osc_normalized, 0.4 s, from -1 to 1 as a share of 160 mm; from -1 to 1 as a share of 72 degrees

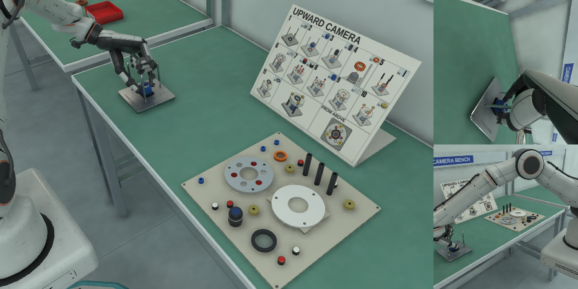R 593 360 41, -2 -65 -76, 100 -6 3, 14, tips 22 41 177, 22 91 179, 9 62 106, -14 57 94, -30 56 84. Camera 101 -565 720, 48 56 -68, 76 -65 0

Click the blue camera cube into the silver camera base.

[0.000, 0.000, 0.000, 0.000, 0.000, 0.000, 1.00, 0.004, 0.070, -0.017, 0.012, -0.088, -0.020, 0.001, -0.002, -0.009, 0.000, 0.006, -0.013, 0.000, 0.000, -0.009]
